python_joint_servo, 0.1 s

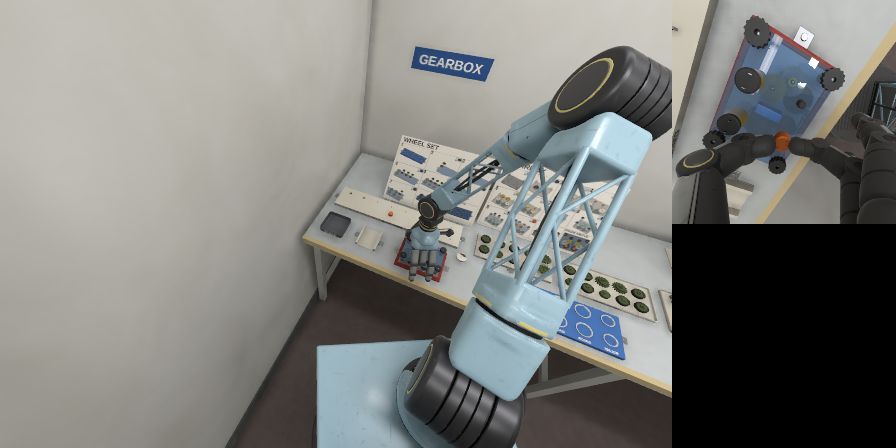R joints 38 47 27 123 -53 25 -145, 554 -139 44, -4 1 -100, -100 7 4, 14, tips 0 -22 157, 30 95 176, 0 16 159, -30 94 177. Torso joints 600. Base. Camera 16 199 930, 63 -3 -78, -5 -100 0
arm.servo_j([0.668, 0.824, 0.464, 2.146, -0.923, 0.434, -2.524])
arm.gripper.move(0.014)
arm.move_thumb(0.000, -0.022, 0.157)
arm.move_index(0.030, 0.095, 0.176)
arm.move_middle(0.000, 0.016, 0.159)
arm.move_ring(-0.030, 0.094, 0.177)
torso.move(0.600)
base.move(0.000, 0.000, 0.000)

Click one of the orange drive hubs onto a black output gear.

arm.servo_j([0.655, 0.838, 0.447, 2.141, -0.937, 0.421, -2.510])
arm.gripper.move(0.000)
arm.move_thumb(0.000, -0.009, 0.150)
arm.move_middle(0.000, -0.006, 0.146)
